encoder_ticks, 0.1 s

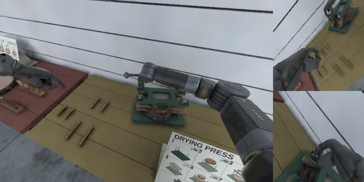R joints 73 23 -81 88 41 -75 66, 566 -53 191, 0 -1 -100, 100 2 0, 2, tips 8 40 122, 27 56 125, 9 57 125, -10 42 56, -22 42 51. L joints -19 114 17 108 116 -55 -14, 400 372 337, -17 12 -98, -80 56 21, 0, tips 33 -78 94, 28 -110 121, 5 -40 64, -10 -37 59, -22 -37 55. Torso joints 391. Base. Camera 73 -1 683, 68 -3 -73, -4 -100 0
2881,2312,1121,3050,2510,1198,2804,2,8,40,122,27,56,125,9,57,125,-10,42,56,-22,42,51,1833,3348,2236,3276,3373,1422,1893,0,33,-78,94,28,-110,121,5,-40,64,-10,-37,59,-22,-37,55,391,0,0,2048

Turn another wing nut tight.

2874,2226,1129,2999,2453,1006,3055,0,22,71,105,19,34,113,4,39,115,-11,42,57,-21,41,52,1836,3345,2233,3279,3370,1423,1895,0,33,-78,95,29,-109,121,5,-40,64,-10,-38,59,-22,-37,55,393,0,0,2048
